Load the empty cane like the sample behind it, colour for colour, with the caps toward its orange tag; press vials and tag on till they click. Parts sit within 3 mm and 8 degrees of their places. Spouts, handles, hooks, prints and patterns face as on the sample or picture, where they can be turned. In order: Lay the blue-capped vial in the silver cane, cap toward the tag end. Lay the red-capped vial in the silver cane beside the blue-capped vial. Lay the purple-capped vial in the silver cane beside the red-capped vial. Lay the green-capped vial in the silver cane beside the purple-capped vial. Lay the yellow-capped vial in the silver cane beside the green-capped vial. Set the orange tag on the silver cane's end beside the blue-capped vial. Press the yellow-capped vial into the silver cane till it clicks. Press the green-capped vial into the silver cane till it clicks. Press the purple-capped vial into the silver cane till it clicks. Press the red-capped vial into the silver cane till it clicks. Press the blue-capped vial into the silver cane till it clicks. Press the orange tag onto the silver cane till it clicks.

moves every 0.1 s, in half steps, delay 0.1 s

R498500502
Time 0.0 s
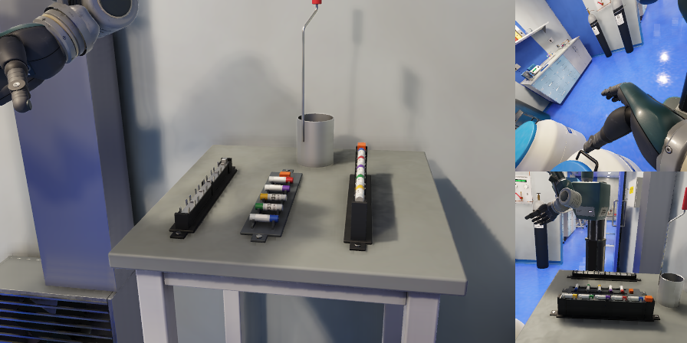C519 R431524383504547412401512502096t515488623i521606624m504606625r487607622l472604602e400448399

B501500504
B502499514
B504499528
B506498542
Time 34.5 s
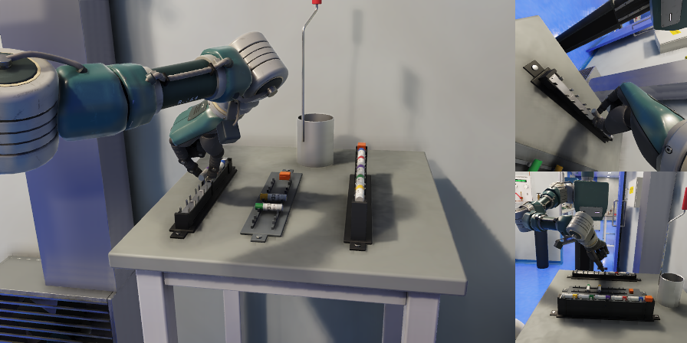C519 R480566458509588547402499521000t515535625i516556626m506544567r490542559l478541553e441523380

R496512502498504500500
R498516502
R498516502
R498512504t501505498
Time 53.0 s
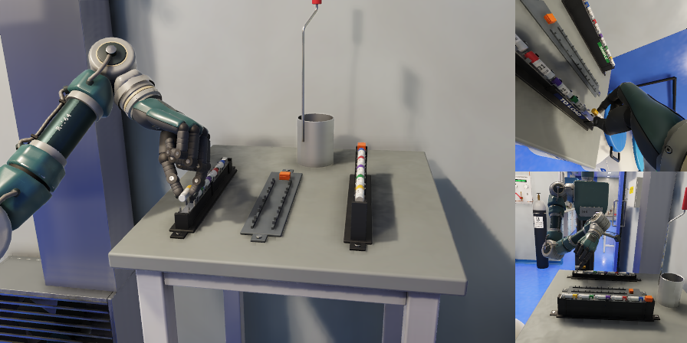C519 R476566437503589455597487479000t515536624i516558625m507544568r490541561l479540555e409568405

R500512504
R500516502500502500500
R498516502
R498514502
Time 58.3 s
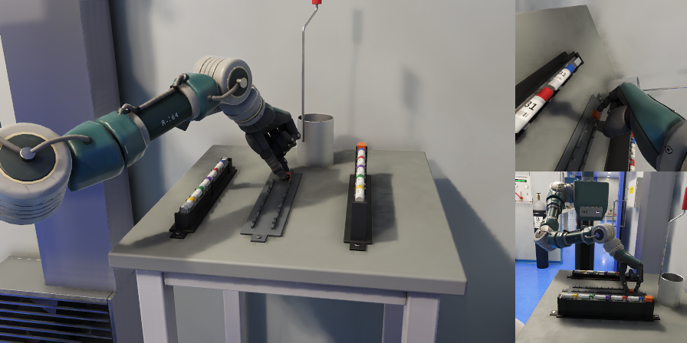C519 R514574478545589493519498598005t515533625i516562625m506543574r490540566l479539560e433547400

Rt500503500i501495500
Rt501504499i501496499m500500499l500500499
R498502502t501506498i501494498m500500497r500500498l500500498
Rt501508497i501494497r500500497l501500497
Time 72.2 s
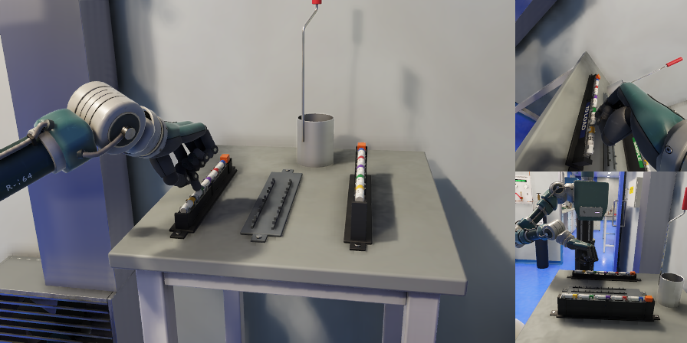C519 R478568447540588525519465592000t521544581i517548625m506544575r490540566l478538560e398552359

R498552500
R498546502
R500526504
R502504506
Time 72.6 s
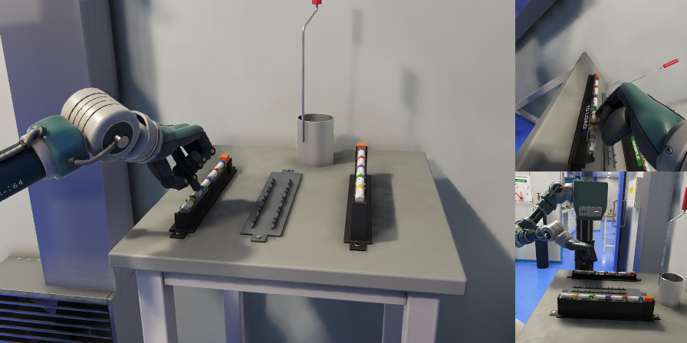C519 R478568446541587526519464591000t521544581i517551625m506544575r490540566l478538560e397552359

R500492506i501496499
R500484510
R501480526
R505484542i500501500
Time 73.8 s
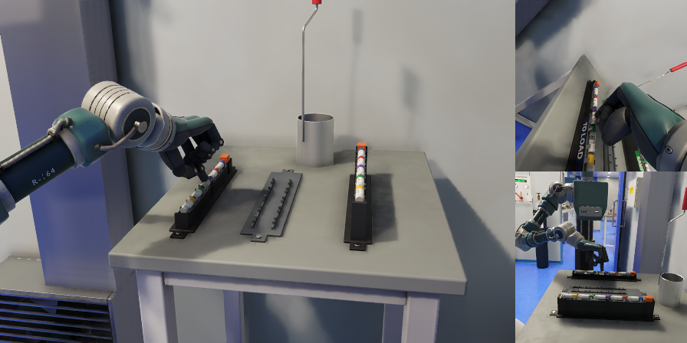C519 R480568457542587526519463591000t521544581i517548625m506544575r490540566l478538560e403556367

R504524502
R508500502
R508488504
R506480506
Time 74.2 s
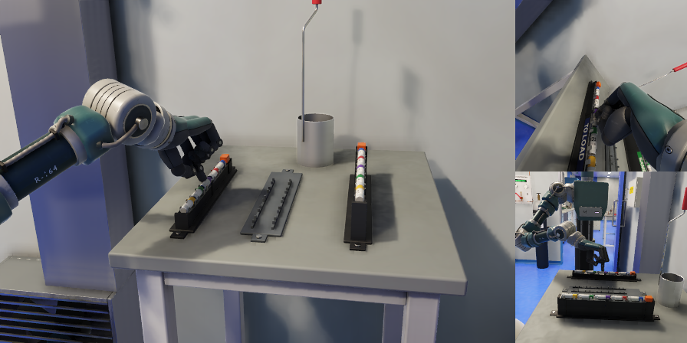C519 R481568458539589524519466592000t521544581i518548625m506544575r490540566l478538560e405555367

R503480524
R503484542i499500500
R505498550
R507508546
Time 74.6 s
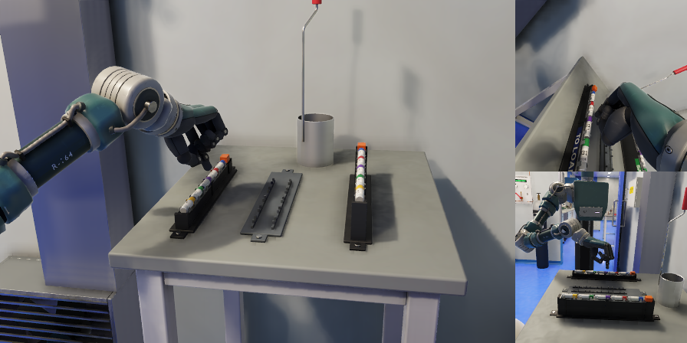C519 R482565465539589524520466592000t521544581i517548625m506544575r490540566l478538560e410556373

R505518530
R500526514
R498540502
R496552502i500499500
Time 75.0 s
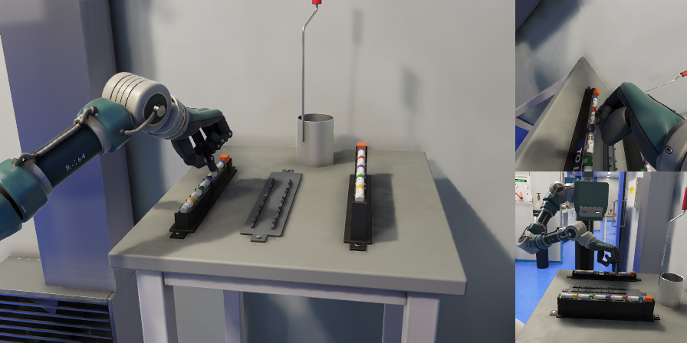C519 R483568469540588525519465592000t521544581i517550625m506544575r490540566l478538560e410558376

R498552502
R498546502
R498524502
R500500504
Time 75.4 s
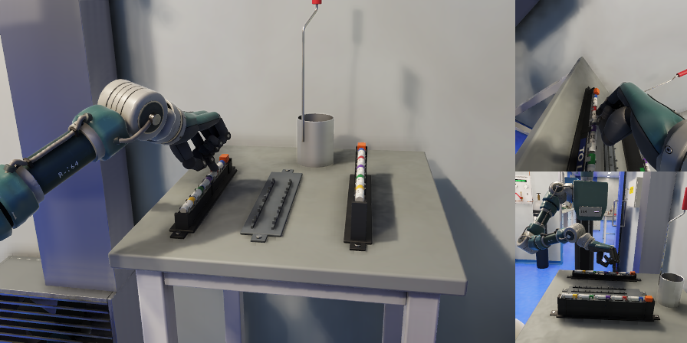C519 R483568468541587526519464591000t521544581i516555626m506544575r490540566l478538560e409558375

R500488506
R498482510i501492498
R499480524i501494498
R503484542i500499500
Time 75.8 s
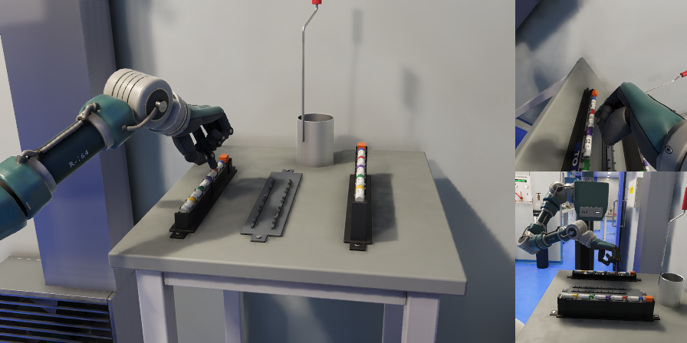C519 R483566471539589525520466592000t521544581i518545624m506544575r490540566l478538560e412557377

R507498550
R507508546
R503518530i500502501
R502524514
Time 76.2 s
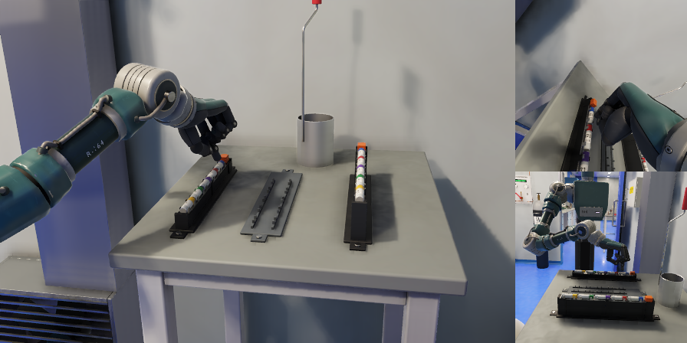C519 R485567480539589524520466592000t521544581i517546624m506544575r490540566l478538560e416558385

R498538504
R496552500e478516503
R498554500
R500554502
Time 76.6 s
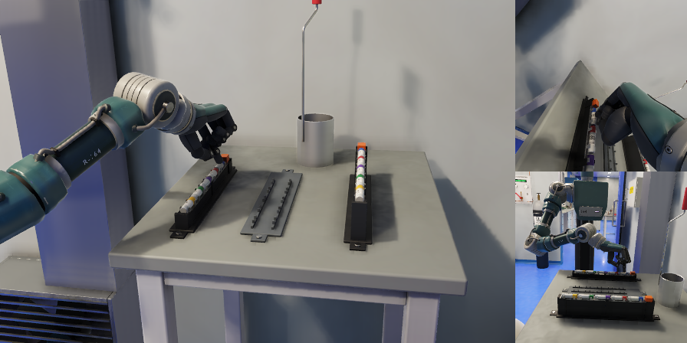C519 R485568479542587527519463591000t521544581i517550625m506544575r490540566l478538560e413560385

hold
hold
R500524502i500497499
R500500502
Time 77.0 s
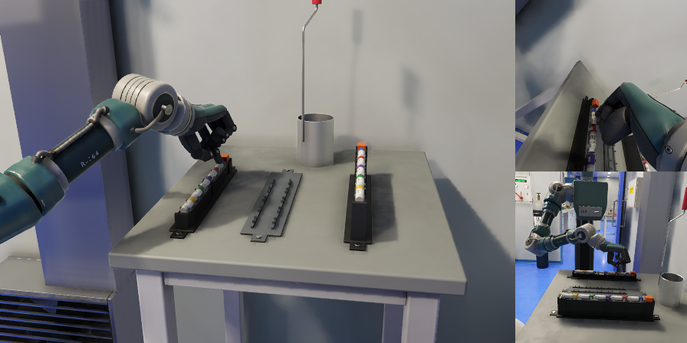C519 R485568479541587526519464591000t521544581i517550625m506544575r490540566l478538560e414560385

R502486506
R500478508
R498478516
R499484528i500501500
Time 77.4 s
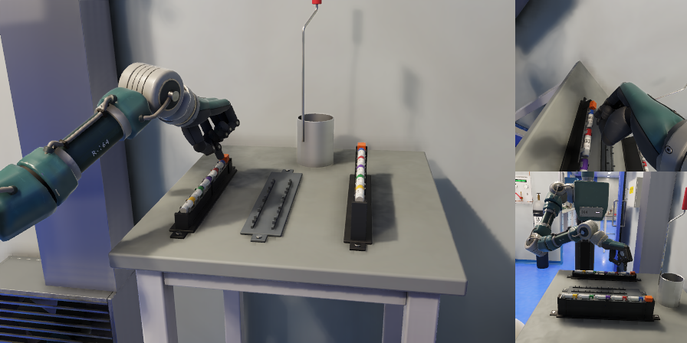C519 R485565482539589524520466592000t521544581i517547624m506544575r490540566l478538560e417558387

R503498534
R505510532
R502518520i500499500
R498522506i500500501
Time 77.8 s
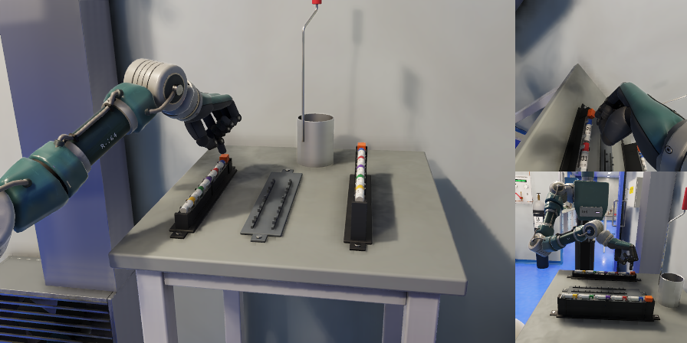C519 R486566487539589524520466592000t521544581i517548624m506544575r490540566l478538560e419559392

R496530494
R494540488
R496550486
R496558486
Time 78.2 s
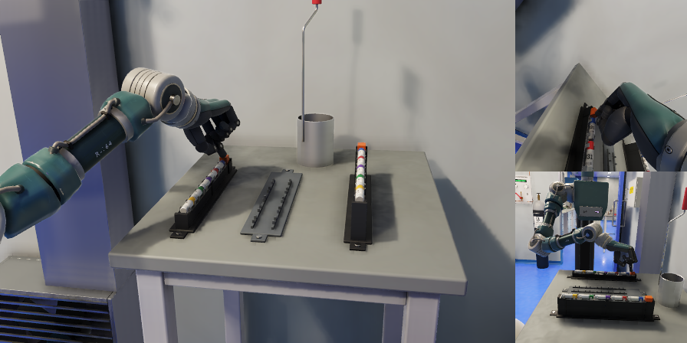C519 R486568486541587527519463591000t521544581i516553626m506544575r490540566l478538560e416560390

R498558490i501494498
hold
Ri502488497
Ri502486496
R502552498i503485496
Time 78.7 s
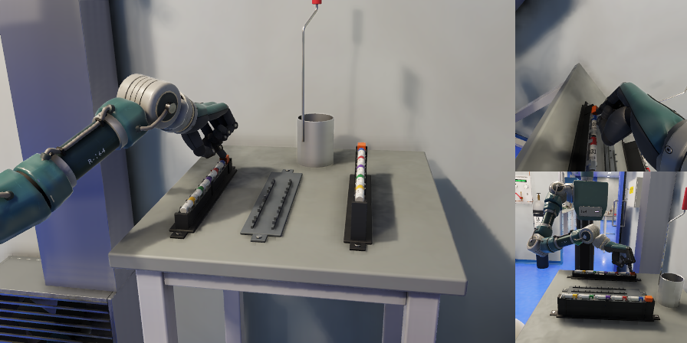C519 R485568485542586528518461590000t521544581i516557627m506544575r490540566l478538560e415560389

R504538504i503484495
R506522512i503483494
R506504516i503483494
R504488512i503485494
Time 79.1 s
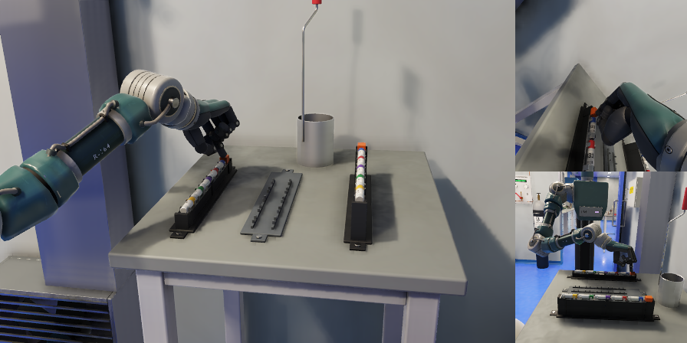C519 R486567487540588526519464591000t521544581i517549625m506544575r490540566l478538560e417560391

R496468498i502490496
R488448482
R477440461i499506503
R469444443i499508503
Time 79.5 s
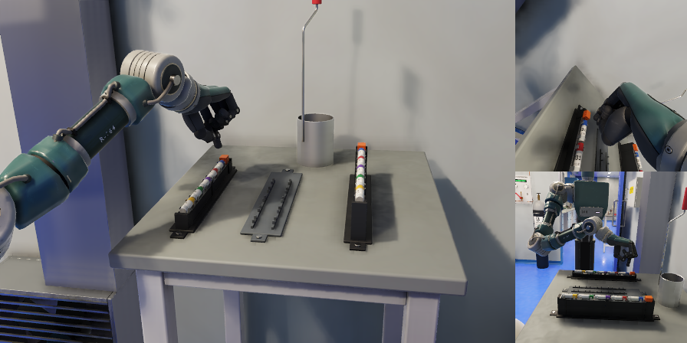C519 R485559483539589524520466592000t521544581i519541622m506544575r490540566l478538560e420557388

R468450435i499507503e485488448
R468458437i499502501
R473472453
R483482468
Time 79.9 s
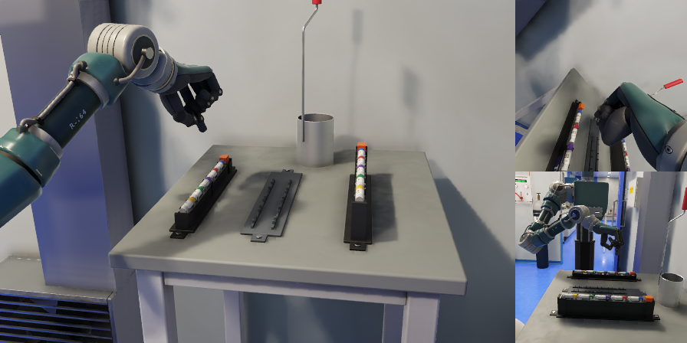C519 R478550470539589524519466592000t521544581i517547624m506544575r490540566l478538560e416554377

R490492486i500501500
hold
hold
hold
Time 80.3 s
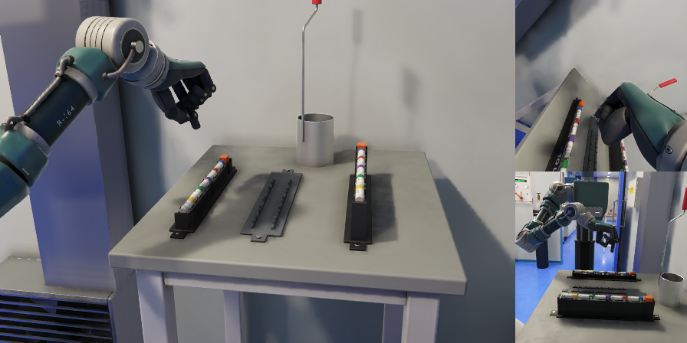C519 R477549468539589524519466592000t521544581i517548624m506544575r490540566l478538560e415553375

hold
Ri500498500
Rt499501508i499507502m500500504r500500501
Rt498492529i499526505m499501520r500499513l500499505
Rt495468542i500541504m498522542r499511539l500501526
Rt495449533i503547498m498555544r497547553l497525546
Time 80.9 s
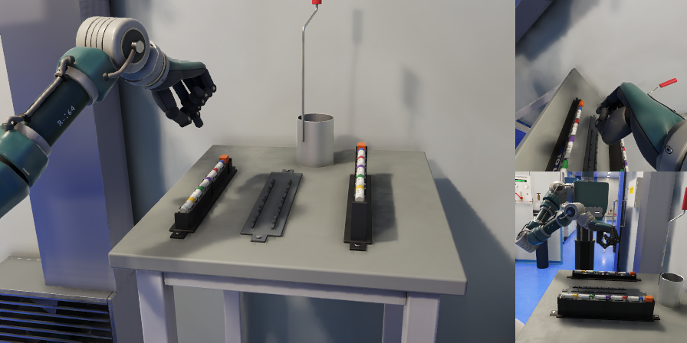C519 R477549468539589524519466592008t519536609i516572629m505546598r490539583l479536569e415553375

Rt496455514i505533495m499553528r498564540l493559538
Rt498472500i504518496m500536508r499548516l493560516
Rm500518500r500525500l498537498
Rt500495499r500511498l501514495
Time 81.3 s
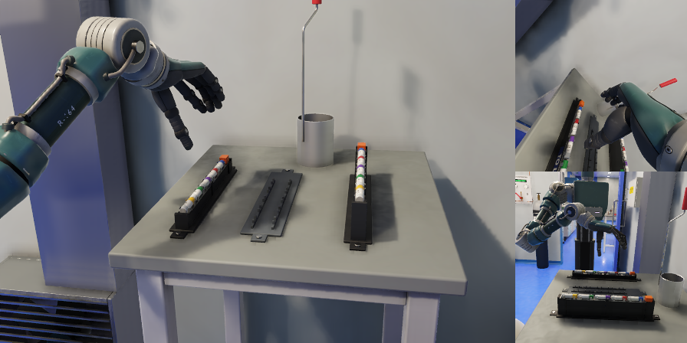C519 R477549468539589524519466592096t515489623i521604625m504601626r488600623l471597606e415553375

Rl501507496
hold
hold
hold
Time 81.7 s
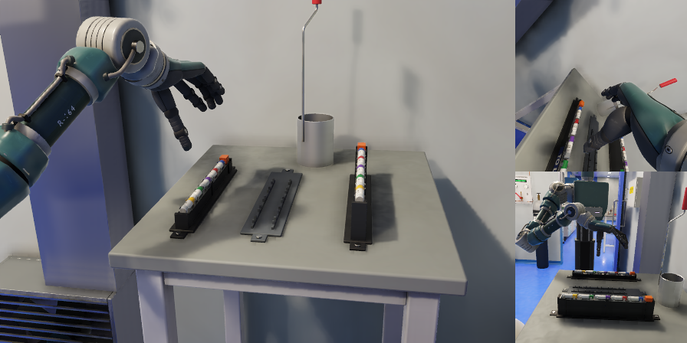C519 R477549468539589524519466592096t515488623i521606624m504606625r487607622l472601604e415553375

hold
hold
hold
hold
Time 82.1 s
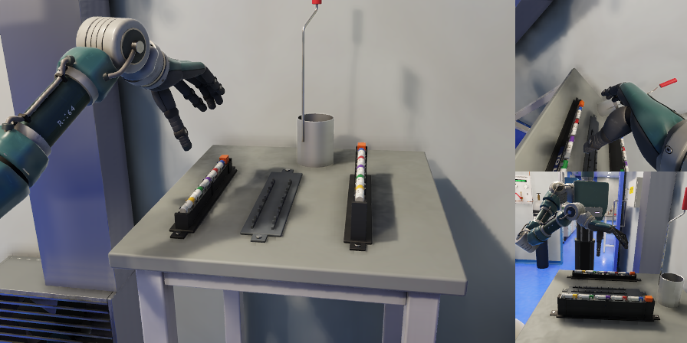C519 R477549468539589524519466592096t515488623i521606624m504606625r487607622l473601604e415553375

hold
hold
hold
hold
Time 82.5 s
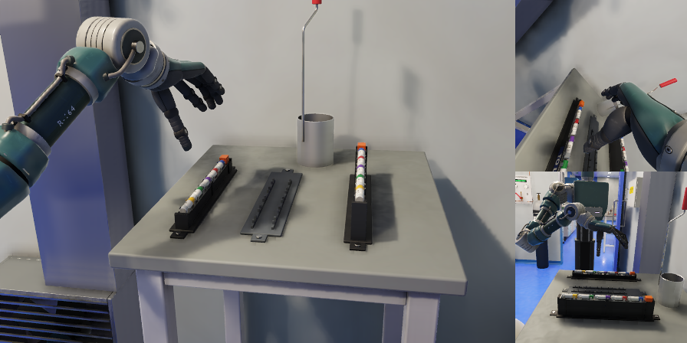C519 R477549468539589524519466592096t515488623i521606624m504606625r487607622l473601604e415553375

done
